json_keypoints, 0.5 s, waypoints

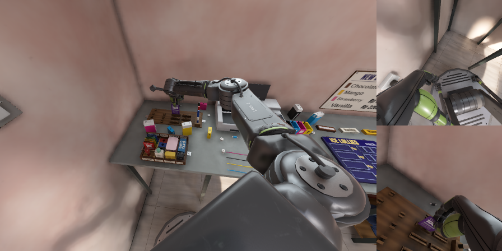R 676 -322 909, 3 -1 -100, 76 -64 3, 0, tips 15 40 124, 24 53 125, 6 52 125, -9 40 61, -21 40 55. L 110 187 631, -40 -54 -74, -85 -8 52, 96, tips 15 12 123, 21 -106 124, 4 -106 125, -13 -107 122, -28 -104 102. Base. Head -33 48. Camera 88 -43 1419, 56 -36 -74, -54 -84 0
{"right": {"points": [671.7, -320.2, 1028.9, 668.1, -315.4, 908.6, 683.4, -328.3, 909.3], "thumb": [15.0, 40.2, 124.0], "index": [23.7, 52.8, 124.8], "middle": [6.0, 52.5, 125.2], "ring": [-9.5, 40.1, 61.4], "little": [-20.6, 39.7, 55.4]}, "left": {"points": [158.2, 251.7, 719.8, 60.6, 182.0, 661.5, 159.2, 191.2, 601.1], "thumb": [15.0, 12.0, 123.1], "index": [21.1, -105.7, 124.2], "middle": [4.0, -106.2, 125.3], "ring": [-12.6, -106.9, 121.5], "little": [-28.2, -104.4, 102.2]}, "base": [0.0, 0.0, 0.000], "head": [-0.572, 0.834]}

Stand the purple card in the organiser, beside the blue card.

{"right": {"points": [640.0, -270.1, 1093.4, 636.3, -265.3, 973.2, 651.7, -278.2, 973.9], "thumb": [16.1, 49.9, 120.8], "index": [22.6, 48.7, 123.1], "middle": [5.6, 47.2, 122.7], "ring": [-9.5, 40.1, 58.0], "little": [-20.9, 40.2, 52.2]}, "left": {"points": [156.8, 252.6, 719.8, 59.7, 182.4, 661.3, 158.6, 191.7, 601.3]}, "base": [-0.1, 0.0, 0.001], "head": [-0.565, 0.834]}
